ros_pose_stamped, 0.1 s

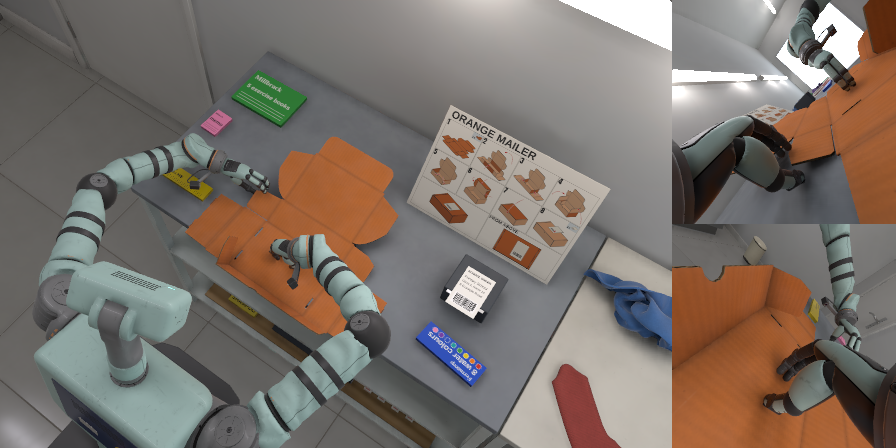R 530 5 835, 6 -1 -100, 9 100 0, 30, tips 13 18 105, 18 61 105, 4 61 105. L 655 188 846, 17 -58 -80, -23 76 -60, 30, tips 13 -18 105, 18 -60 105, 3 -61 106. Base. Camera 16 -489 2300, 40 27 -87, 57 -82 1
right_pose: {position: {x: 0.5299, y: 0.0047, z: 0.8354}, orientation: {x: 0.046, y: 0.999, z: -0.002, w: 0.029}}
right_gripper: {position: 0.0297}
right_thumb: {thumb_x: 0.0128, thumb_y: 0.0184, thumb_z: 0.1047}
right_index: {index_x: 0.0177, index_y: 0.0608, index_z: 0.1051}
right_middle: {middle_x: 0.0035, middle_y: 0.0606, middle_z: 0.1054}
left_pose: {position: {x: 0.6548, y: 0.1882, z: 0.8455}, orientation: {x: -0.139, y: 0.938, z: -0.315, w: 0.044}}
left_gripper: {position: 0.0297}
left_thumb: {thumb_x: 0.0127, thumb_y: -0.0182, thumb_z: 0.1048}
left_index: {index_x: 0.0176, index_y: -0.0603, index_z: 0.1054}
left_middle: {middle_x: 0.0031, middle_y: -0.0606, middle_z: 0.1057}
base: {forward: 0.0000, left: 0.0000, turn_left: 0.000}

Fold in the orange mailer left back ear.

right_pose: {position: {x: 0.5293, y: 0.0039, z: 0.8260}, orientation: {x: 0.046, y: 0.999, z: 0.000, w: 0.027}}
right_gripper: {position: 0.0328}
right_thumb: {thumb_x: 0.0149, thumb_y: 0.0169, thumb_z: 0.1053}
right_index: {index_x: 0.0178, index_y: 0.0630, index_z: 0.1053}
right_middle: {middle_x: 0.0033, middle_y: 0.0610, middle_z: 0.1057}
left_pose: {position: {x: 0.6548, y: 0.1777, z: 0.8452}, orientation: {x: -0.140, y: 0.938, z: -0.313, w: 0.047}}
left_gripper: {position: 0.0298}
left_thumb: {thumb_x: 0.0123, thumb_y: -0.0178, thumb_z: 0.1049}
left_middle: {middle_x: 0.0031, middle_y: -0.0604, middle_z: 0.1057}
